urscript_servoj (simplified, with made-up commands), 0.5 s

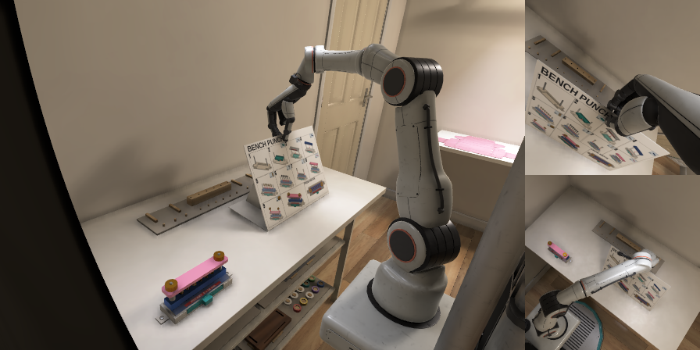R joints 27 17 77 -8 76 -55, 630 -227 1067, -21 -1 -98, 98 5 -21, 0, tips 21 59 176, 33 79 177, 8 77 178, -14 61 80, -31 60 72. Torso joints 423. Base. Camera -19 693 1406, 57 -71 -41, -76 -65 7
servoj([0.4724, 0.2987, 1.3408, -0.1375, 1.3309, -0.9530])
rq_move(255)
set_thumb([0.021, 0.059, 0.176])
set_index([0.033, 0.079, 0.177])
set_middle([0.008, 0.077, 0.178])
set_ring([-0.014, 0.061, 0.080])
set_little([-0.031, 0.060, 0.072])
set_torso([0.423])
set_base([0.000, 0.000, 0.0000])

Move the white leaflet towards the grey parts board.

servoj([0.4486, 0.3704, 1.2586, -0.1816, 1.3693, -0.9304])
set_thumb([0.023, 0.079, 0.168])
set_index([0.031, 0.070, 0.174])
set_middle([0.008, 0.067, 0.172])
set_ring([-0.014, 0.061, 0.079])
set_base([0.000, 0.000, 0.0005])
